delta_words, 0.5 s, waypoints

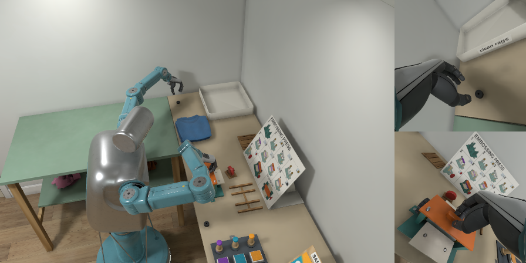R 17 1304 1214, 1 100 1, 97 -1 23, 9, tips 15 35 124, 23 59 125, 6 58 125. L -181 1325 1984, 0 100 0, -75 0 -67, 39, tips 15 -20 125, 24 -74 126, 6 -74 126. Base. Camera 1423, -2 65 76, 100 3 0

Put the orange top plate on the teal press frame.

R up 1 open 2t500499500i500501500m500501500 L left 2 down 32 away 3 close 2t500499500i500501500m500501500 B500500500
